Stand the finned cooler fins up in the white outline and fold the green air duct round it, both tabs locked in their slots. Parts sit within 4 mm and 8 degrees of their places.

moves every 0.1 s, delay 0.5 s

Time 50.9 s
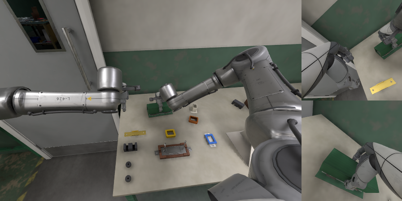C542 R517650392500600498484502599037t512511633i519581631m505548579r489547560e591550343 L470607357501600500514500401067t512491634i525408635m507408635r489407631e392551292

R500505499501500500500m500499502
R500505499502500500500
R500506498
R500507498t502512499i501489498m500499502
R500507498501500500500
R500508498m500500502
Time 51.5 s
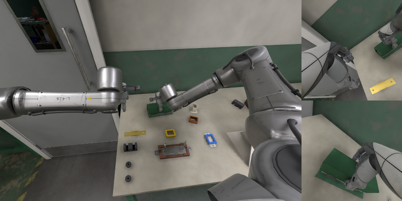C542 R517650392500600498484502599037t512510633i519581631m505545584r489547560e591551343 L470607357501600500514500401067t512491634i525408635m507408635r489407631e392551292

R500507498501499500500m500501503
R500507497i501491498
R500506497500500501500t502511500
hold
hold
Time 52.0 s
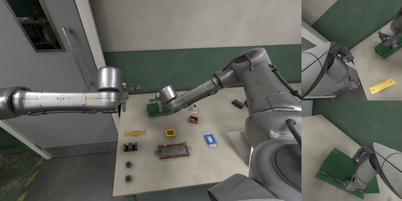C542 R517651392500600500484500599037t512509633i519580631m505544584r489547560e591552343 L470608357501600500514500401067t512491634i525408635m507408635r489407631e392551292

hold
hold
Rt499494500i500505501m500501504
hold
Rt499493500i500505501
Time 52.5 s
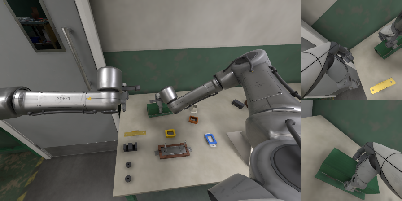C542 R516652392499600502484498599038t512508633i519580630m505544583r489547560e592553343 L470608357501600500514500401067t512491634i525408635m507408635r489407631e392551292

Rt500497500i500505500
Rt500501500i500504500
Rt501503500i500504500m501501504
hold
hold
hold
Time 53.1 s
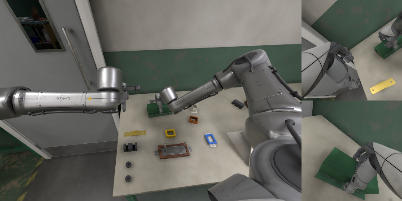C542 R516652392499600502484498599047t511502633i519585631m504544583r489547560e592553343 L470607356501600500514500401067t512491634i525408635m507408635r489407631e392551292

R500504498m499501508
R501502498m499502509
Rm499503510
R500502499m500504510
Rm500503509
Rm501502508
Rm501501507
Rm502499506
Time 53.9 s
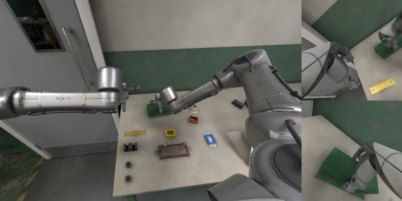C542 R517652392499600502483498599046t511505633i519589631m504544585r489547560e592553343 L470607357501600500514500401067t512491634i525408635m507408635r489407631e392551292

Rm502498505
R501504499m502498504
R501504499t500503500i497504504m501504491r500497508
R500501498500500500500t500500501i497508504m500506490e496500502
R500495497t500496500i498510503m500506490e498496501
R499481498t498491500i499510501m500504494r500499505e501487500
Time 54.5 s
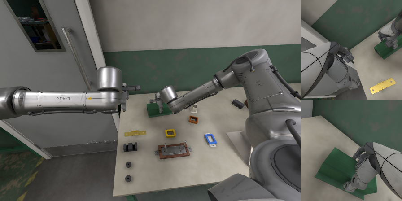C542 R516651393499600502484498599045t511505633i519589631m505542591r489547560e592553343 L470607357501600500514500401067t512491634i525408635m507408635r489407631e392551292

R500470498t499493500m500501498
R503464497m500499501
R508463497499499500500i500501500
R516462495498499499500e516471489
R523460493498499499500e519468485
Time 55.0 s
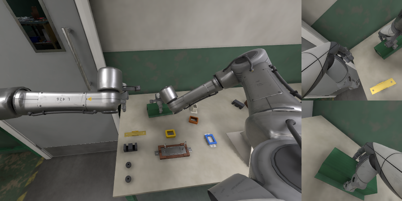C542 R517651392499600502483498599054t511503634i516599635m507547580r489544568e592551342 L470608356501600500514500401067t512491634i525408635m507408635r489407631e392552291

R525462492497498499500
R523466491497498499500
R518472492497499499500
R514479495498499499500
R508488497
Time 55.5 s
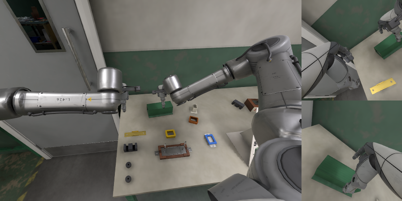C542 R522631391499600501482499598062t510497634i516605635m507547580r489543571e601536336 L470608356501600500514500401067t512491634i525408635m507408635r489407631e392552291

R502496498
hold
hold
hold
hold
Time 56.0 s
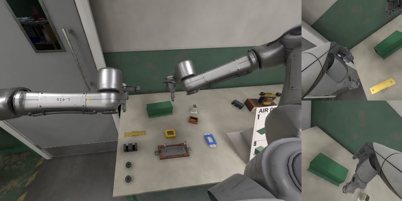C542 R531617388500600497480503598062t510497634i516605635m507547580r489543571e609528329 L470608356501600500514500401067t512491634i525408635m507408635r489407631e392552292

hold
hold
hold
hold
hold
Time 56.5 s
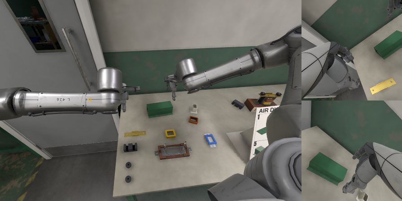C542 R532617387501600496480504598062t510497634i516605635m507547580r489543571e610527328 L470608356501600500514500401067t512491634i525408635m507408635r489407631e392552291

hold
hold
hold
hold
hold
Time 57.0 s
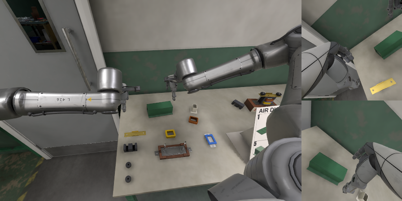C542 R532617387501600496480504598062t510497634i516605635m507547580r489543571e610527328 L470608356501600500514500401067t512491634i525408635m507408635r489407631e392552291

done
